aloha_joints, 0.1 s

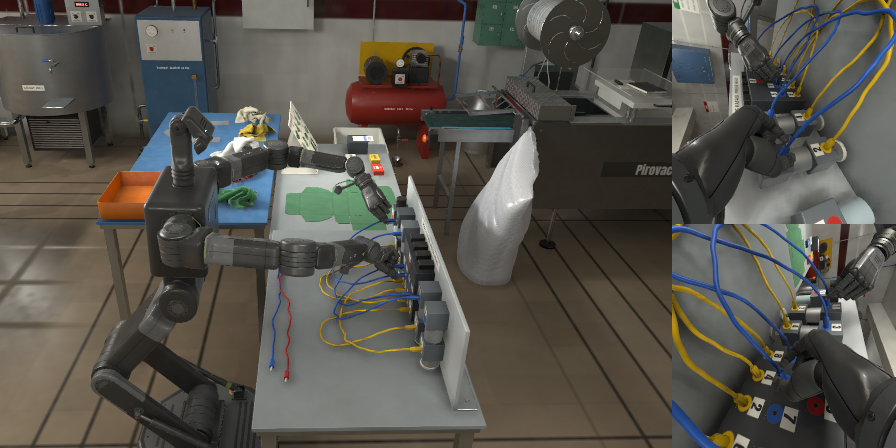R joints 94 16 -113 67 101 -18 -55, 658 15 111, 65 0 -76, 0 100 -1, 8, tips 15 30 124, 15 63 125, 7 43 74, -10 40 66, -21 39 59. L joints 89 49 -92 65 129 -46 -107, 659 283 172, 64 -2 -77, 3 100 0, 8, tips 15 -30 124, 15 -63 125, 6 -43 74, -10 -40 66, -22 -39 60. Torso joints 305. Base. Camera 359 -1601 1181, 6 88 -48, 100 -5 3
[1.558, 0.851, -1.598, 1.137, 2.246, -0.809, -1.859, 0.08, 0.015, -0.030, 0.124, 0.015, -0.063, 0.125, 0.006, -0.043, 0.074, -0.010, -0.040, 0.066, -0.022, -0.039, 0.060, 1.644, 0.275, -1.976, 1.178, 1.766, -0.308, -0.962, 0.08, 0.015, 0.030, 0.124, 0.015, 0.063, 0.125, 0.007, 0.043, 0.074, -0.010, 0.040, 0.066, -0.021, 0.039, 0.059, 0.305, 0.000, 0.000, 0.000]

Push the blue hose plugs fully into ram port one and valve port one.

[1.557, 0.883, -1.613, 1.208, 2.215, -0.745, -1.812, 0.04, 0.015, -0.034, 0.123, 0.015, -0.059, 0.124, 0.006, -0.043, 0.074, -0.010, -0.040, 0.066, -0.021, -0.039, 0.059, 1.675, 0.278, -2.039, 1.223, 1.702, -0.254, -0.841, 0.05, 0.015, 0.034, 0.123, 0.015, 0.060, 0.124, 0.007, 0.043, 0.074, -0.010, 0.040, 0.065, -0.021, 0.039, 0.059, 0.305, 0.000, 0.000, 0.000]
